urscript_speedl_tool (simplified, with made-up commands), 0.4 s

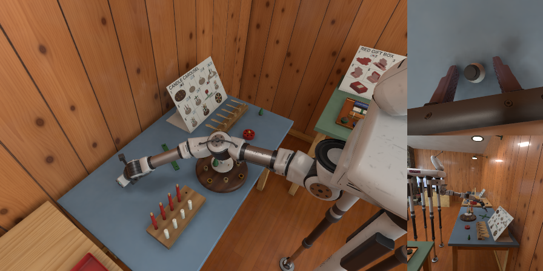R -374 972 645, -46 83 32, 58 0 82, 55. Base. Camera 990, 0 72 70, 100 0 0

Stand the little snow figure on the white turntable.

speedl(in_tool([0.000, 0.000, 0.000, 0.00, 0.00, 0.00]), a=5)
rq_move(226)
set_base([0.000, 0.000, 0.000])
